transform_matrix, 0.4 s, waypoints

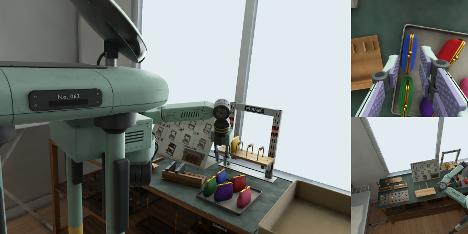R 727 66 918, 28 11 -95, 36 -93 0, 29. Base. Camera -165 -648 1354, 63 74 -23, 77 -64 6
matrix: 0.889 0.362 0.280 0.727 0.344 -0.932 0.113 0.066 0.301 -0.004 -0.953 0.918; gripper: 0.029
base: 0.000 0.000 0.000

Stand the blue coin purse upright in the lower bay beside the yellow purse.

matrix: 0.907 0.321 0.273 0.731 0.308 -0.947 0.091 0.068 0.288 0.001 -0.958 0.864
